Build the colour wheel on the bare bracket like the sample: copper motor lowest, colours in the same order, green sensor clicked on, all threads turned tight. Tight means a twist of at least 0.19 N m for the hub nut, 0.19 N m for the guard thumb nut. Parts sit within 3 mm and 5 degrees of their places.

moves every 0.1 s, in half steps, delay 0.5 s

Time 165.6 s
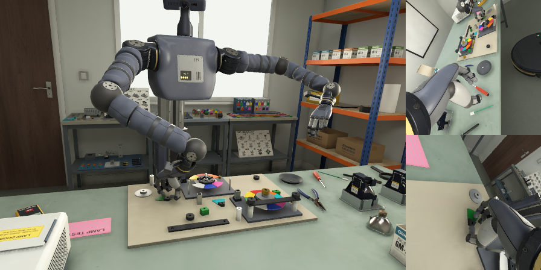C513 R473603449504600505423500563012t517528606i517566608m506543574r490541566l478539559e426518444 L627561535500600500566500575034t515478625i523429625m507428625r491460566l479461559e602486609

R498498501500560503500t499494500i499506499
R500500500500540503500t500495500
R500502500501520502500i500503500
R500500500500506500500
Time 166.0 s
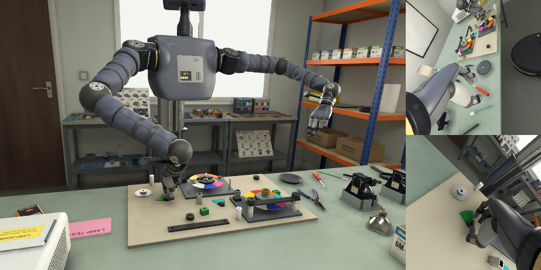C513 R473602450502600501469500595012t517528606i517566608m506543574r490541566l479539560e418519445 L627561535500600500566500575034t515478625i523429625m507428625r491460566l479461559e602486609

hold
hold
R500508500t500501500
R501516502500498500500t500503499i500497499m500500499r500500499l500500499
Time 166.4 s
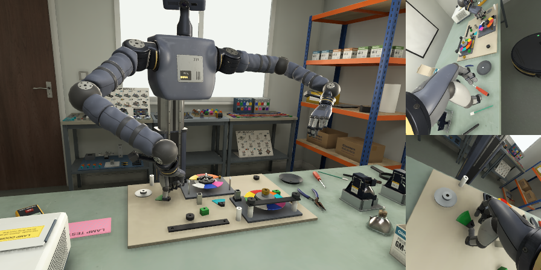C513 R473602450500600500509500600020t517522606i517572607m506543574r490541566l479539560e409519447 L627561535500600500566500575034t515478625i523429625m507428625r491460566l479461559e602485609

R500516503t500502500i500497500m500500501r500499500l500499500
R500510500t500502500i500498500m500500499l500500499
Rt500500501m500500501l500500501
R500502500t500501500i500498500m500500499l500500499
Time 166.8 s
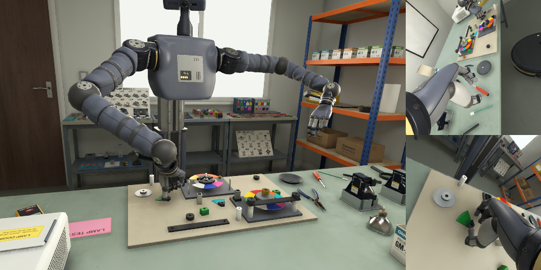C513 R473603450500600500509500600021t517522606i517572608m506543574r490541566l479539560e409519448 L627561535500600500566500575034t515478625i523429625m507428625r491460566l479461559e602485609

Rt500500501i499500500m500500501l500500501
Rt500499500i500501500
Rt500499500i500501500
hold
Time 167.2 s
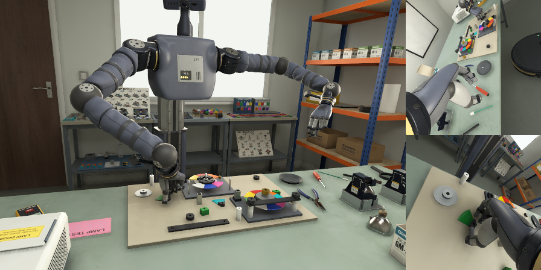C513 R473605450500600500509500600017t517524606i517569608m506543574r490540566l479539559e410520448 L627561535500600500566500575034t515478625i523429625m507428625r491460566l479461559e602485609

R499500498t500504500i500496500
Rt501505500i501495500
hold
Ri500495500
Rt500499500i499500500
Rt499499499i500498499m500500499r500501499l500500499
Rm500500497r500501498l501500497
Rt500502499i501497499r500500497
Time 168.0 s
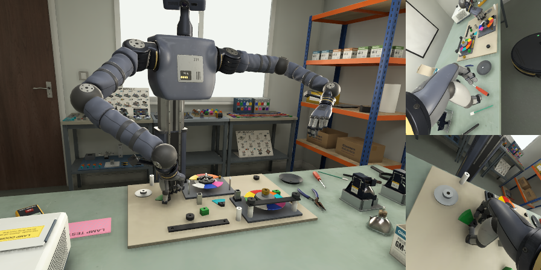C513 R473605450500600500509500600012t517527607i518566608m506543574r490540566l479539560e410521448 L627561535500600500566500575034t515478625i523429625m507428625r491460566l479461559e602485609

Rm500500497r500500497
Ri500498500m500500497l500501498
Rr500501498
hold
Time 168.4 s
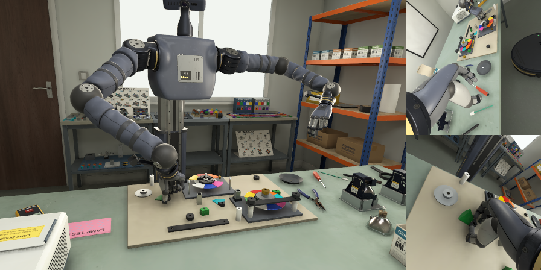C513 R473605450500600500509500600012t517527607i517565608m506543574r490540566l479539560e410521448 L627561535500600500566500575034t515478625i523429625m507428625r491460566l479461559e602485609

Ri501497499l500500499
hold
R498494501
R498488501
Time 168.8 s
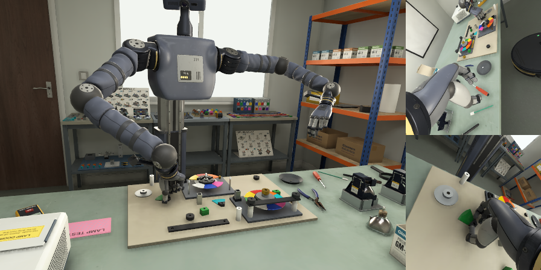C513 R473605450500600500509500600010t518528606i518564608m506544570r490540562l479540556e410521448 L627561535500600500566500575034t515478625i523429625m507428625r491460566l479461559e602485609

R500482500500498500500
R500480500500496500500
R501476502500494500500
R502472503498490501500
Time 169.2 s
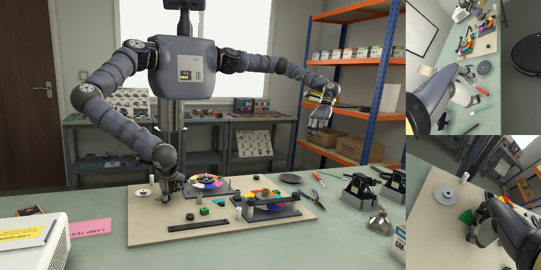C513 R473605450500600500509500600010t518528606i518564608m506544569r491541561l479540555e410520448 L627561535500600500566500575034t515478625i523429625m507428625r491460566l479461559e602485609

R506468505498488501500
R509464508498484501500
R515464514498478501500e518482487
R520468520498474501500
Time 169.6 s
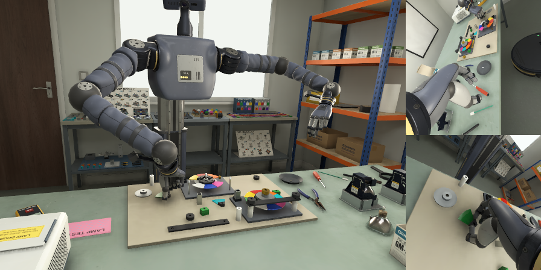C513 R472601450500600500507500600010t518528606i518564608m506544569r491541561l479540555e409518447 L627561535500600500566500575034t515478625i523429625m507428625r491460566l479461559e602485609

R525472524498474501500
R529478529498474501500
R530484530497474500500
R533490531497474500500
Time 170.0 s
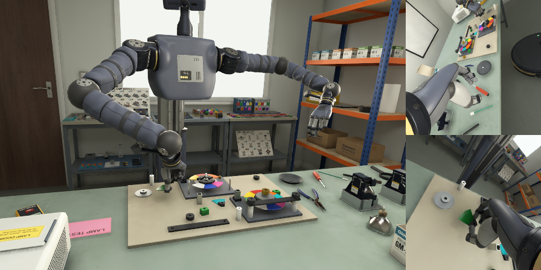C513 R474594451499600498496502600010t518528606i518564608m506544569r491541561l479540555e411515445 L627561535500600500566500575034t515478625i523429625m507428625r491460566l479461559e602486609

R533494531497476500500
R533498531498480501500
R533500531498482501500
R533502531497484500500e544500499
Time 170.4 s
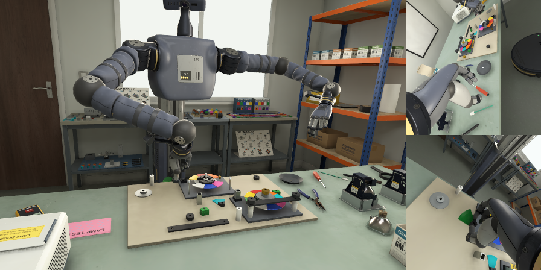C513 R480589457499600497476503597010t518528606i518564608m506544569r491541561l479540555e418514443 L627561535500600500566500575034t515478625i523429625m507428625r491460566l479461559e602486609

R531504532497484500500
R530506530497482500500
R527508527499482498500
R524510522499484498500
